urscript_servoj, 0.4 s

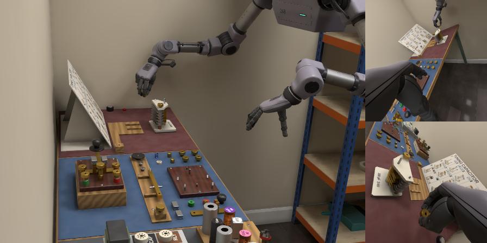R joints 9 32 83 54 -58 -49, 518 -448 117, 12 -10 -99, 80 59 4, 17, tips 15 30 124, 22 62 125, 5 63 125, -12 43 56, -28 40 51. L joints -17 37 127 56 -68 -30, 368 289 188, 3 -4 -100, -64 77 -5, 96, tips 15 12 123, 26 -105 124, 5 -106 125, -16 -106 122, -40 -102 103. Torso joints 564. Base. Camera 1276 1428 721, -43 -84 -34, -90 44 5
servoj([0.1540, 0.5665, 1.4427, 0.9454, -1.0177, -0.8539]) # right
rq_move(210) # right
set_thumb([0.015, 0.030, 0.124]) # right
set_index([0.022, 0.062, 0.125]) # right
set_middle([0.005, 0.063, 0.125]) # right
set_ring([-0.012, 0.043, 0.056]) # right
set_little([-0.028, 0.040, 0.051]) # right
servoj([-0.2933, 0.6424, 2.2103, 0.9693, -1.1847, -0.5285]) # left
rq_move(0) # left
set_thumb([0.015, 0.012, 0.123]) # left
set_index([0.026, -0.105, 0.124]) # left
set_middle([0.005, -0.106, 0.125]) # left
set_ring([-0.016, -0.106, 0.122]) # left
set_little([-0.040, -0.102, 0.103]) # left
set_torso([0.564])
set_base([0.000, 0.000, 0.0000])

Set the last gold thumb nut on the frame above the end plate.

servoj([0.2739, 0.5510, 1.4133, 1.1534, -1.3568, -1.2917]) # right
rq_move(250) # right
set_thumb([0.017, 0.049, 0.118]) # right
set_index([0.021, 0.053, 0.122]) # right
set_middle([0.005, 0.053, 0.121]) # right
set_little([-0.027, 0.039, 0.051]) # right
